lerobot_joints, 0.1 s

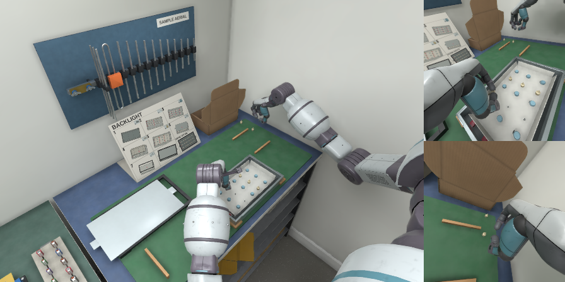R joints 39 34 0 82 23 -76 14, 773 -555 949, 0 0 -100, 94 -34 0, 7, tips 24 39 133, 27 78 135, 9 54 92. L joints 42 17 -42 102 43 -71 22, 615 -123 918, -21 -31 -93, -83 55 0, 0, tips 24 -43 133, 27 -70 135, 9 -55 82. Torso joints 551. Base. Camera 162 448 1783, 52 -54 -65, -71 -70 1
{"right_j1.pos": 39.5, "right_j2.pos": 34.4, "right_j3.pos": 0.2, "right_j4.pos": 82.4, "right_j5.pos": 23.2, "right_j6.pos": -76.3, "right_j7.pos": 14.2, "right_grip.pos": 5, "right_thumb_x.pos": 24.5, "right_thumb_y.pos": 38.9, "right_thumb_z.pos": 133.0, "right_index_x.pos": 26.5, "right_index_y.pos": 77.5, "right_index_z.pos": 135.1, "right_middle_x.pos": 8.9, "right_middle_y.pos": 54.1, "right_middle_z.pos": 92.4, "left_j1.pos": 41.7, "left_j2.pos": 16.6, "left_j3.pos": -42.3, "left_j4.pos": 101.9, "left_j5.pos": 42.9, "left_j6.pos": -70.7, "left_j7.pos": 22.2, "left_grip.pos": 0, "left_thumb_x.pos": 24.2, "left_thumb_y.pos": -43.4, "left_thumb_z.pos": 132.8, "left_index_x.pos": 27.2, "left_index_y.pos": -69.8, "left_index_z.pos": 135.4, "left_middle_x.pos": 8.6, "left_middle_y.pos": -55.1, "left_middle_z.pos": 82.4, "t1.pos": 550.6, "forward.pos": 0.0, "left.pos": 0.0, "turn_left.pos": 0.0}

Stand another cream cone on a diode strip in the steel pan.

{"right_j1.pos": 39.5, "right_j2.pos": 34.4, "right_j3.pos": 0.2, "right_j4.pos": 82.4, "right_j5.pos": 23.2, "right_j6.pos": -76.3, "right_j7.pos": 14.2, "right_grip.pos": 6, "right_thumb_x.pos": 24.5, "right_thumb_y.pos": 38.7, "right_thumb_z.pos": 133.0, "right_index_x.pos": 26.5, "right_index_y.pos": 77.6, "right_index_z.pos": 135.0, "right_middle_x.pos": 8.9, "right_middle_y.pos": 54.2, "right_middle_z.pos": 92.0, "left_j1.pos": 45.5, "left_j2.pos": 15.8, "left_j3.pos": -45.9, "left_j4.pos": 100.5, "left_j5.pos": 36.8, "left_j6.pos": -72.9, "left_j7.pos": 20.8, "left_grip.pos": 0, "left_thumb_x.pos": 24.4, "left_thumb_y.pos": -45.7, "left_thumb_z.pos": 131.9, "left_index_x.pos": 27.7, "left_index_y.pos": -67.3, "left_index_z.pos": 134.4, "left_middle_x.pos": 8.6, "left_middle_y.pos": -55.2, "left_middle_z.pos": 81.7, "t1.pos": 550.6, "forward.pos": 0.0, "left.pos": -0.1, "turn_left.pos": 0.0}
